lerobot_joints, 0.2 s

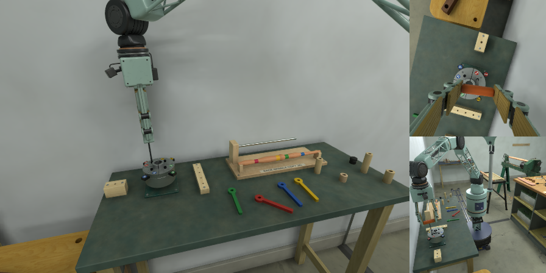R joints 38 44 67 0 69 -46, 773 -569 1076, 0 0 -100, 14 -99 0, 73. Torso joints 75. Base. Camera 699 93 1325, -17 -90 -40, -98 21 -4
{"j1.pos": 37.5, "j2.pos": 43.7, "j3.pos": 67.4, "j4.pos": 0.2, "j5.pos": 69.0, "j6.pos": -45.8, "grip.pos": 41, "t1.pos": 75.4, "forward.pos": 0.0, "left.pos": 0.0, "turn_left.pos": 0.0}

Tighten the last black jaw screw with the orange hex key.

{"j1.pos": 37.4, "j2.pos": 43.7, "j3.pos": 67.6, "j4.pos": -0.3, "j5.pos": 68.7, "j6.pos": -65.9, "grip.pos": 36, "t1.pos": 75.4, "forward.pos": 0.0, "left.pos": 0.0, "turn_left.pos": 0.0}
